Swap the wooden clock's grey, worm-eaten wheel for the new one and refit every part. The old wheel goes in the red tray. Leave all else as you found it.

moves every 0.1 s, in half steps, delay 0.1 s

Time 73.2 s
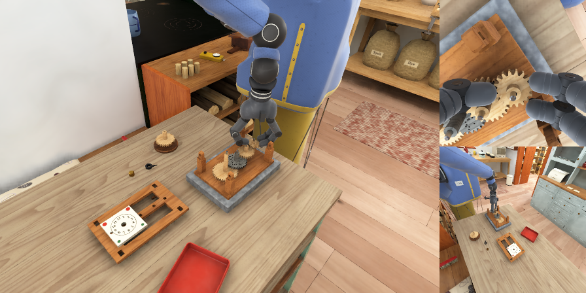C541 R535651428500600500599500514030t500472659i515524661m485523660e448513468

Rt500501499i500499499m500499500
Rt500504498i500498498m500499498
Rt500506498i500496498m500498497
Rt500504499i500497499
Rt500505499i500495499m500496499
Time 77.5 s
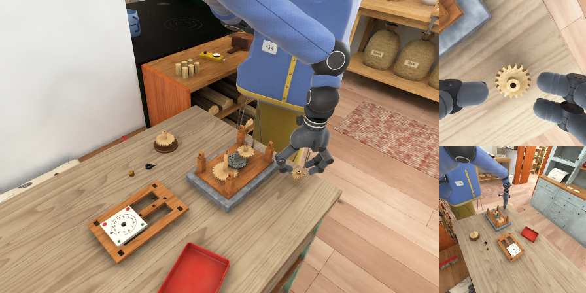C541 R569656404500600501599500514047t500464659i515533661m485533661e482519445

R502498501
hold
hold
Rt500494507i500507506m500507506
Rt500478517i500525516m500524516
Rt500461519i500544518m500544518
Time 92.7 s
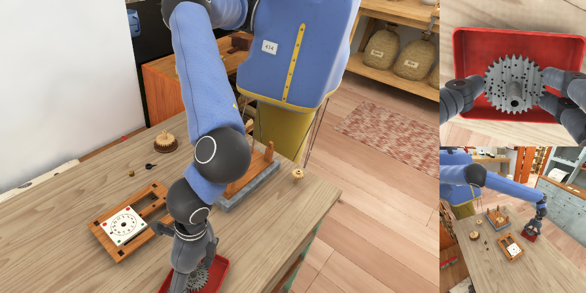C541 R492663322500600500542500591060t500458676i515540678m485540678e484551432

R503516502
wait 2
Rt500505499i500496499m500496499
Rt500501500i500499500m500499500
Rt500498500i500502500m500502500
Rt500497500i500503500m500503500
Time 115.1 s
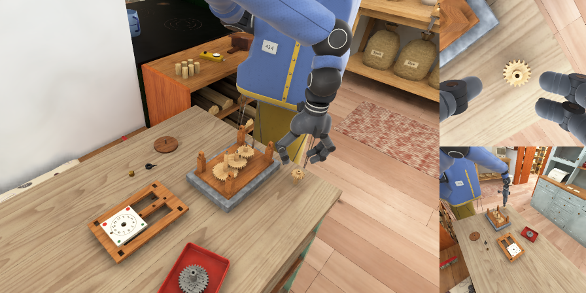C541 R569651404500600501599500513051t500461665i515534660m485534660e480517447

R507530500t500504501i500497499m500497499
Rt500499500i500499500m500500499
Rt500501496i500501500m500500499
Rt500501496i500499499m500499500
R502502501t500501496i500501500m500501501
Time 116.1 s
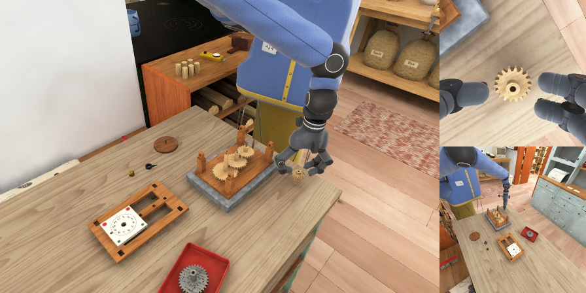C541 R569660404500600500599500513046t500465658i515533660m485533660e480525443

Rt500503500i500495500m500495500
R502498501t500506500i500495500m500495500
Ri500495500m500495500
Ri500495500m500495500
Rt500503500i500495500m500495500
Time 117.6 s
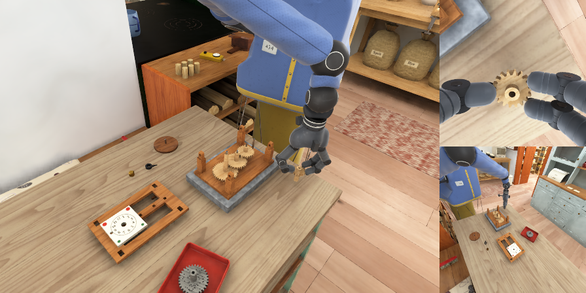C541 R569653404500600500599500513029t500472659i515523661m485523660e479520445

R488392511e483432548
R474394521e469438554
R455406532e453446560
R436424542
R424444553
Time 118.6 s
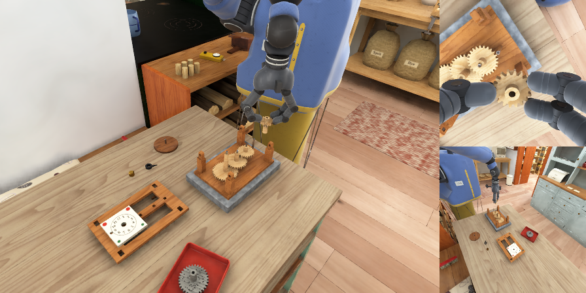C541 R538626426501600499599499513029t500472659i515523661m485523660e448502478

R482538517
R496520507
hold
hold
hold
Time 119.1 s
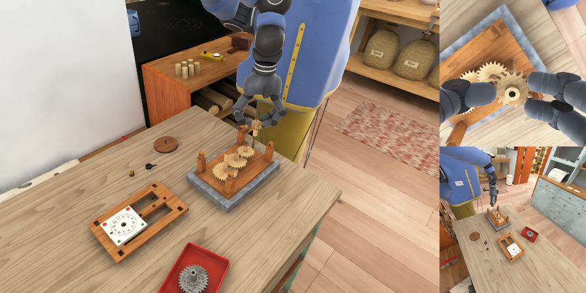C541 R535631428500600500599500513029t500472659i515523661m485523660e446505477

hold
R503506499
R503512499502500501500
R503516499
R503514499
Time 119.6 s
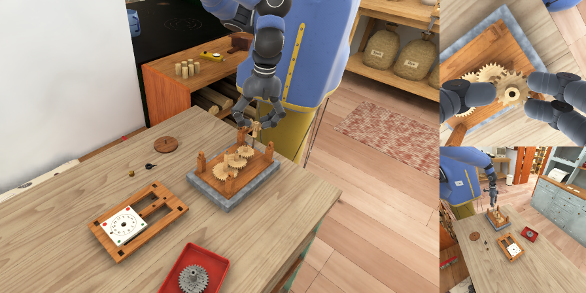C541 R535634428500600501599500513029t500472659i515523661m485523660e446507476

R503512502
R503508502
hold
R503500499
hold
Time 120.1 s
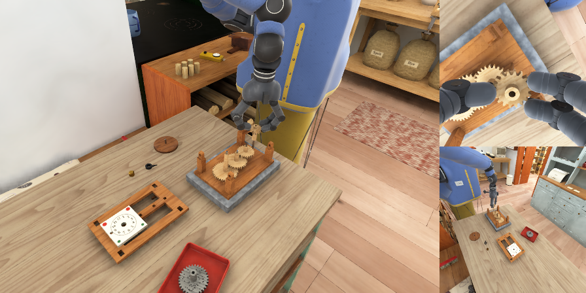C541 R535636428500600501599500513029t500472659i515523661m485523660e446508474

hold
R503518502e500510493
R503538502e499522483
R502548501e498532477
R503548499e497534476
R503540499
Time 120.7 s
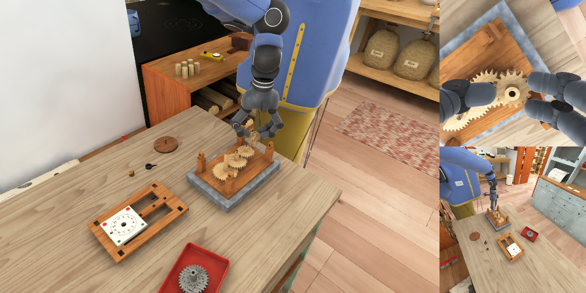C541 R535646428500600501599500513029t500472659i515523661m485523660e446513470

R503532502
R503522502
R503516502
hold
R502502501
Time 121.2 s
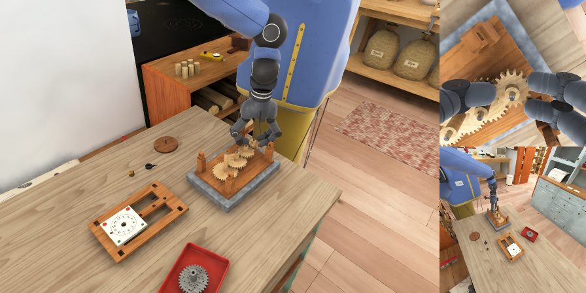C541 R535651428500600501599500513029t500472659i515523661m485523660e446517467

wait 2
R502498501t500503499i500497499m500497499
Rt500500499i500499500m500499500
Rt500498500i500502500m500502500
Rt500497500i500503500m500503500
Rt500495500i500505500m500505500
R504492501t500493501i500510500m500510500
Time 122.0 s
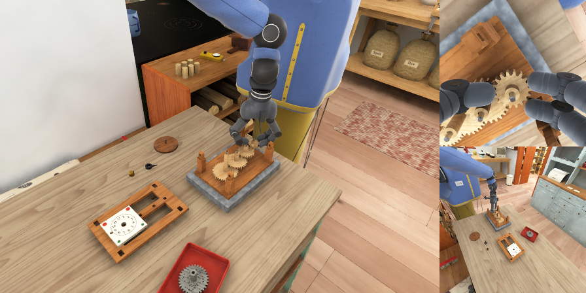C541 R535651428500600501599500513033t500470659i515525661m485525660e446517467

R503468499t500495500i500508499
R499440497e496464531
R489414491e493450548
R474404481t500498502i500505505m500505505e488450554
R452416464500508500500t500494511i500513518m500513518e480464552
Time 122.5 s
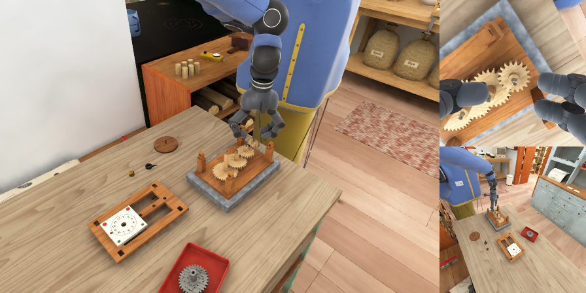C541 R533637427500600501599500513047t500464659i515534660m485534660e445508476

R433438449502518501500t500480518i500516516m500516516
R422468437502526501500t500475515i500523511m500522511
R415492432499528502500t500472507i500523503m500523503e474516514
R414508431499528502500t500474501i500529501m500529501e476520508
R415510432499528502500t500473500i500525501m500525501e477524502
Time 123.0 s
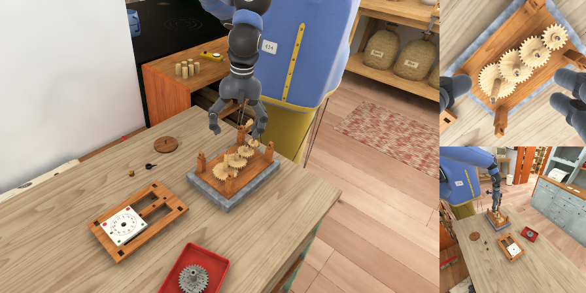C541 R511628410501600501600499492115t500430677i515567678m485567679e438508483

R415514432499530502500t500480500i500519501m500519500e479528496
R412516433498530503500t500489501e484528492
R412514433498528503500t500496500i500508499m500508499e487526491
R414514431498528503500t500495499e489528488
R414514431498530503500t500497499e492530483
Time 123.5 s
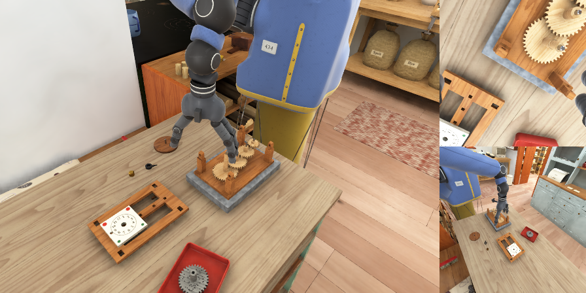C541 R487632392501600502594500466153t500410677i515589678m485590678e434514482

R414514431498530503500i500501500e494530480
R414514434498528503500e498530477
R415516432498528503500e501532472
R417522433498530503500e504536469
R417530433499530502500e507542464
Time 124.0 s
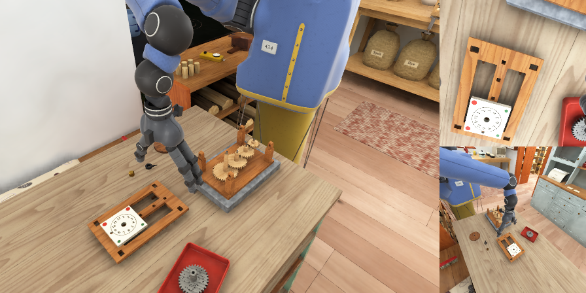C541 R466636376500600501583500445153t500408677i515591678m485591678e434522475

R424546441499526502500
R436558448498520503500
R458564465498512503500
R482556483
R498532496
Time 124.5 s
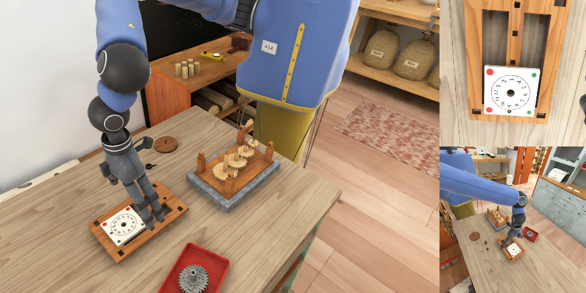C541 R449651363501600502572501430153t500408677i515590678m485591678e434534467

R503508499496500502500
hold
hold
R503528499e500520488
R503556499e498534484
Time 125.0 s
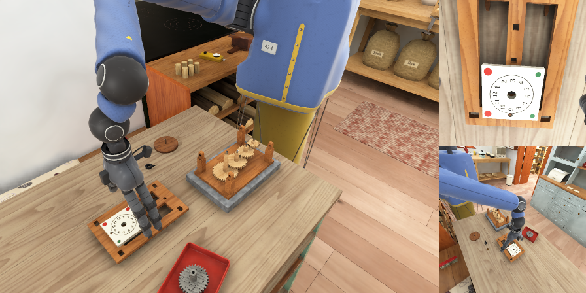C541 R449653363500600500572500430153t500408677i515590678m485591678e433536467

R504564501
R502548501t500504500i500496500m500495500
R502528501t500512500i500488500m500487500
R503508502t500512500
Rt500510499i500489499m500493500
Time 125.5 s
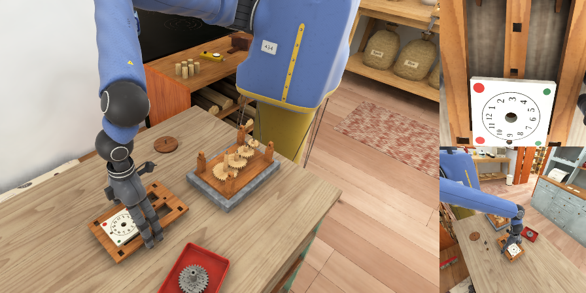C541 R449666363500600500572501430147t500414677i515583678m485583678e432542465

R502496501t500506503i500497502m500496502
Rt500515506i500490504m500488504
Rt500524507i500483506m500482505
hold
Rt500525504i500480504m500479504
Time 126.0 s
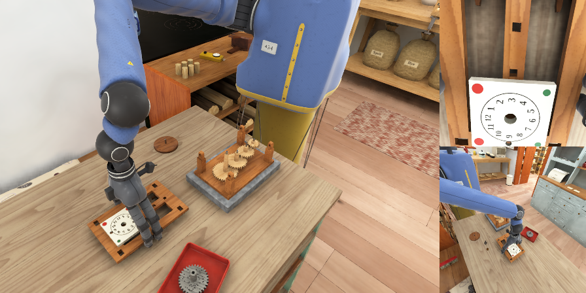C541 R449666363499600500572501430145t500415677i515583679m485582678e432542465

hold
Rt500525504
R504492501
R503468502
R503438502
R507408504e512454510
R515394510e518442512
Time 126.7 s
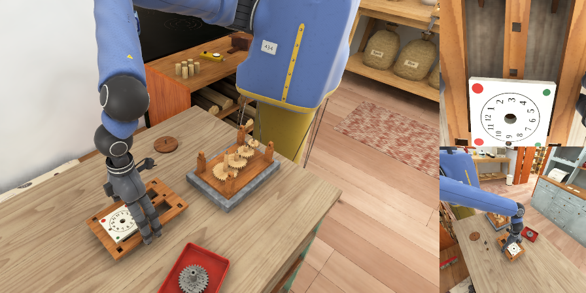C541 R449658363500600500572500430144t500416677i515582679m485582678e433536468

R530392517
R545402530
R562424543
R579444554e501464524
R589468561e498474521
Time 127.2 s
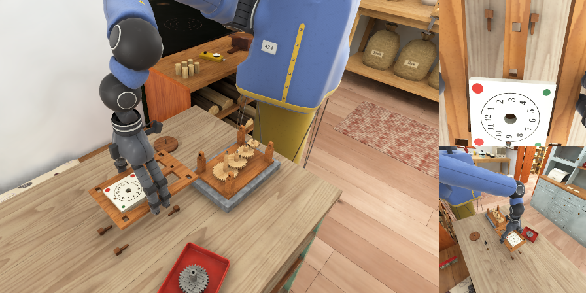C541 R460634370499600499572500430144t500416677i515582679m485582678e434522476

R594482564e499480516
R596492565e512466515
R597496564e516464513
R596496565e510480507
R596496565e503494502
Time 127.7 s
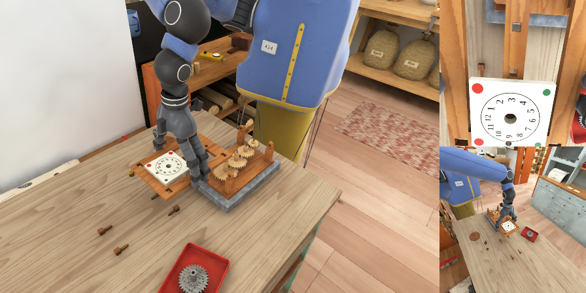C541 R484631387499600499572500430144t500416677i515582679m485582678e436513481

R596496565e503496499
R598498566e506496494
R594500564e511498490
R591504562e513502487
R576508552e510506485
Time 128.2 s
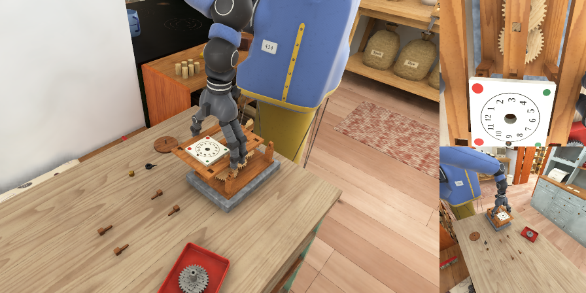C541 R508631403499600499572500430144t500416677i515582679m485582678e438511480

R557512537e505510484
R530510520e500510488
R512504508e499508494
R503498502e496506499
R503498502501500498500e497506501
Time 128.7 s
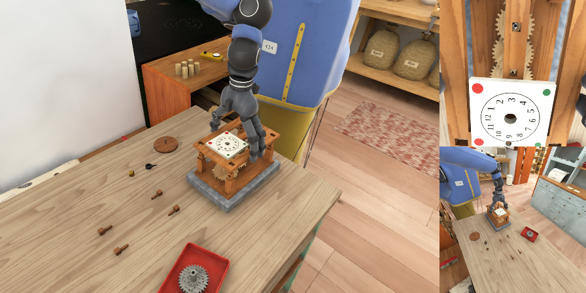C541 R517633410499600500572500430144t500416677i515582679m485582678e440512477

hold
R503496499
hold
hold
R503504502
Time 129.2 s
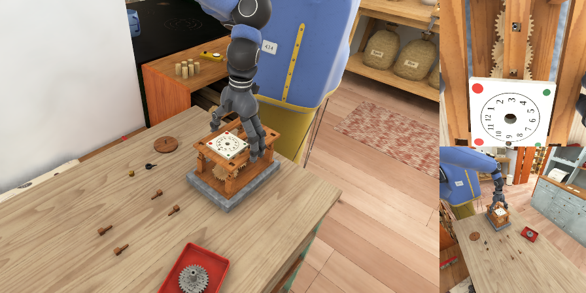C541 R517633410500600500572500430144t500416677i515582679m485582678e440512478

R503510502
R503518502
R502520501
R502516501
R503510499
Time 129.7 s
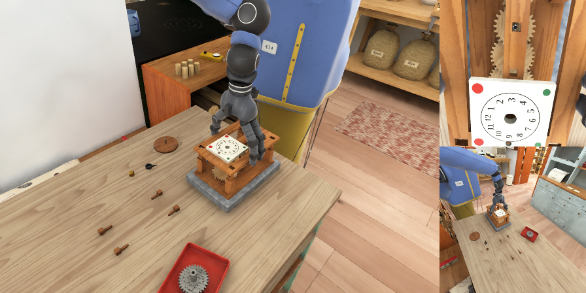C541 R517638410500600500572500430144t500416677i515582679m485582678e439515476

R504504501
hold
hold
hold
R502506501
R502516501
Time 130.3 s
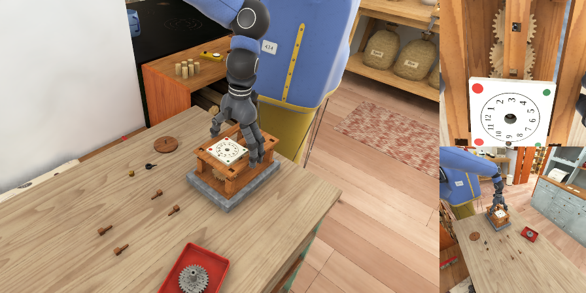C541 R517639410500600500572500430144t500416677i515582679m485582678e439516475

R502520501
R504518501
R504514501
R503512502e502506494
R502506501
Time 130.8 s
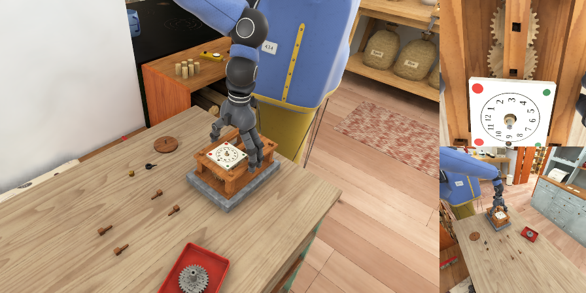C541 R517644410500600500572500430144t500416677i515582679m485582678e439519473

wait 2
Rt500519504i500486503m500485503
Rt500506502i500495501m500495501
R502498501t500499500i500501500m500501500
Rt500498500i500502500m500502500
Rt500497500i500503500m500503500
R502494501t500496501i500504501m500504501
R500468500t500495500i500505500m500506500
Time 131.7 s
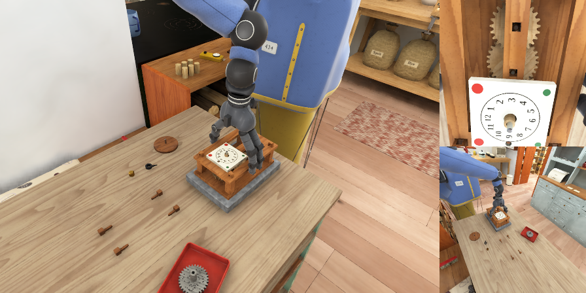C541 R517645410500600500572500430153t500411677i515587678m485586678e439518473

R493440496t500503500i500495499m500494500
R475424484t500512500i500489500m500488500
R453426469500502500500i500489500e494468534
R427456454502508501500t500510500i500489500m500489500e490484527
R412490445502510501500t500507500i500489500m500489500e484506513
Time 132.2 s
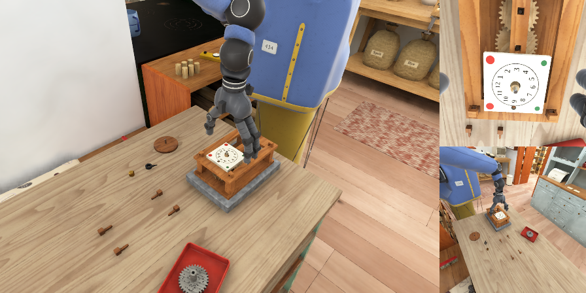C541 R509630405500600500571500430135t500420677i515578679m485577678e437511481

R407518441500512500500t500506500i500489500m500488500e478526500
R409530442499512502500t500506500i500489500m500489500e478532493
R412536445499512502500t500507500i500489500m500488500e483536489
R410538443498512503500t500507500i500489500m500488500e484536487
R409538445498514503500t500508499i500489500m500488500e487538484
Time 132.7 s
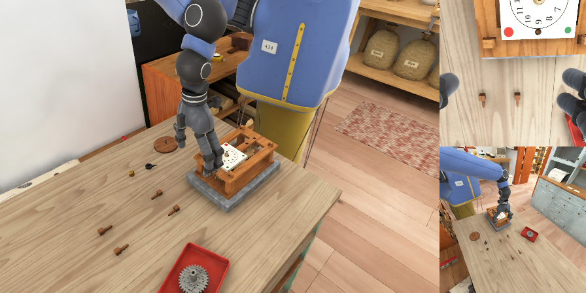C541 R482637388501600501562501422105t500431677i515559678m485558678e432518480

R409536445499514502500t500509499i500489499m500488499e490538482
R410538443499512502500t500509500i500489498m500488494e493542478
R410538443498512503500t500509500i500488492m500488489e497540476
R410538443498512503500t500510500i500488487m500487483e499540473
R412538445496512502500t500510500i500487484m500489487e501544469
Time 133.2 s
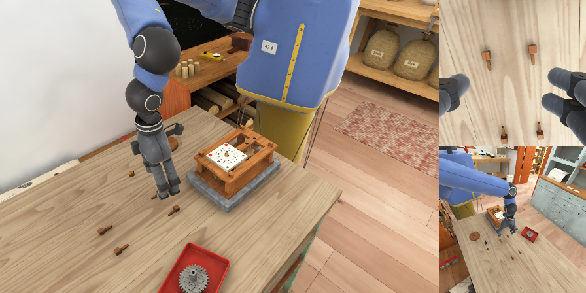C541 R457647374500600501553501415073t500445677i515541671m485538668e431527475

R410538443497512501500t500511494i500489489m500490493e506546466
R412538445499512502500t500512488i500490494m500490498
R410536443498512503500t500512484i500491498m500494499
R414536446498512503500t500512487i500494500m500495500
R429530456498510503500t500510493i500495500m500495500
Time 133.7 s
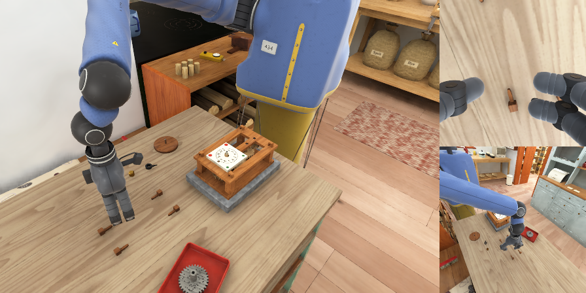C541 R433658359501600501543501410040t500464661i515526660m485526660e434539465

R448522466498508503500t500507497i500496500m500496500
R473512482t500506499
Rt500505500
Rt500503500i500501500
Rt500504499i500498499m500498499
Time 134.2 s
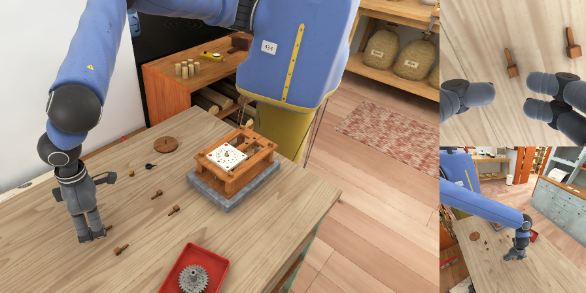C541 R426661355500600501540501408027t500473659i515522660m485522660e436544461

R503502499t500504500i500499500m500499500
R502522501500504500500t500503499i500497499m500498499e505518489
R502542501500506500500t500502501i500500501m500501501
R502546501500506500500
R502536501t500503501i500497501m500496501e492544490
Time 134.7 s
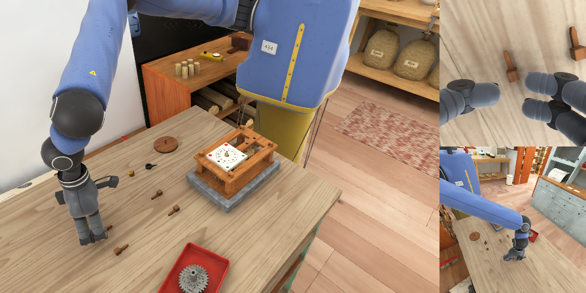C541 R426667355500600501537501407022t500477658i515521660m485521660e435548460

R503520502t500505500i500495500m500495500
R503506502i500495500m500494500
Rt500504500i500495500m500494500
Rt500503500i500495500m500495500
Rt500503500i500495500m500494500
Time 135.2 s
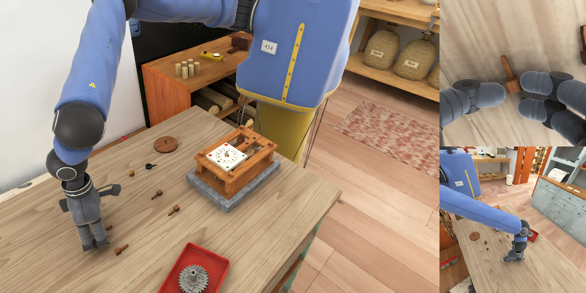C541 R426671355500600501537501407011t500482659i515515660m485515661e434551460

Rt500504500i500495500m500494500
Rt500499500i500500499m500494500
Rt500501499i500498499m500500499
Rt500503497i500496497m500500498
Rt500506496i500494497m500499497
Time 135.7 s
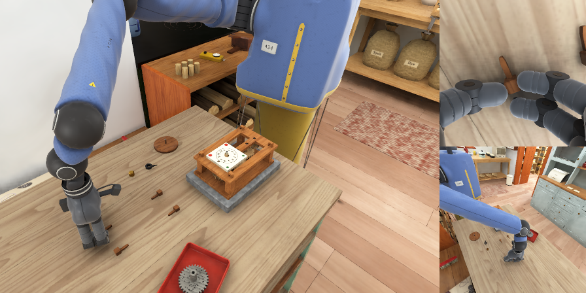C541 R426671355500600501537501407006t500483659i515513660m485509660e434551460

R503494502
R515476510t500506497i500493497m500497499
R529456521499500502500
R550442537
R567442551499500502500t500506497i500492497m500499500
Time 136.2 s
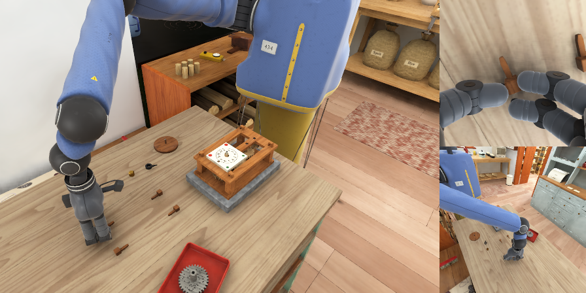C541 R429666357499600500537500407004t500484658i515514661m485506658e431545465

R580446557e481458540
R582452561500500500500e483462537
R585456560500500500500e485466533
R584458562e486470532
R585458563e491472528
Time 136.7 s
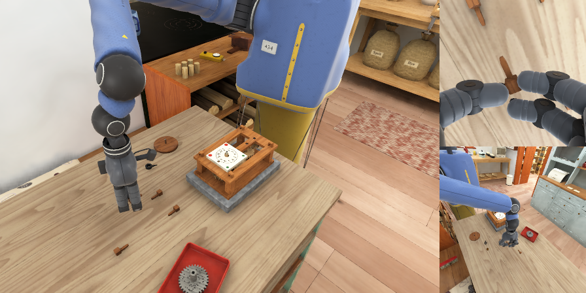C541 R452652374497600498537499407003t500484659i515514661m485506658e425533477

R584458562500500500500
R585460560
R586460562
R585466563502502501500e504476512
R580476560e506478509
